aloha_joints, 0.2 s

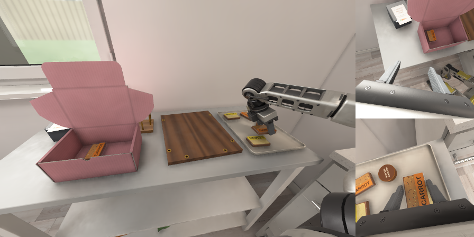R joints 122 85 -123 100 -115 108 120, 331 -574 916, -21 -51 -83, -94 35 3, 57. L joints 83 65 -37 91 -82 108 -15, 453 354 1112, 36 -35 -87, -70 -72 0, 70. Torso joints 333. Base. Head -26 32. Camera 121 -39 1228, 76 -37 -53, -44 -90 0
[1.451, 1.135, -0.654, 1.587, -1.436, 1.882, -0.262, 0.64, 2.121, 1.487, -2.144, 1.743, -2.015, 1.878, 2.096, 0.52, 0.333, 0.000, 0.000, 0.000, -0.453, 0.559]

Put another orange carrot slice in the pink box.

[1.450, 1.136, -0.654, 1.588, -1.435, 1.881, -0.262, 0.64, 2.090, 1.401, -2.115, 1.840, -1.960, 1.892, 2.142, 0.50, 0.333, 0.000, 0.000, 0.000, -0.453, 0.558]
